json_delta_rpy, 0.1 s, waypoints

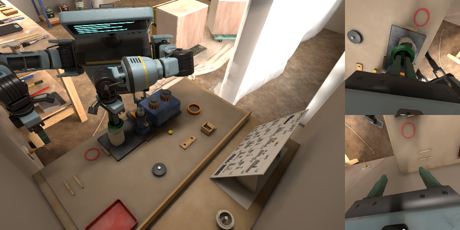R 519 -281 235, 1 0 -100, 81 59 0, 86. L 462 -22 196, 1 1 -100, -79 -62 -1, 11. Base. Camera 1036 79 835, -65 17 -74, 20 98 5

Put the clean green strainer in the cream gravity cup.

{"right": {"position": {"x": -0.7, "y": -0.4, "z": 0.3}}, "left": {"position": {"x": -6.2, "y": -9.5, "z": -5.6}, "rotation": {"roll": -0.6, "pitch": -0.1, "yaw": 6.6}, "grip": 0.09}, "base": {"forward": 0.5, "left": -0.3, "turn_left": 0.0}}
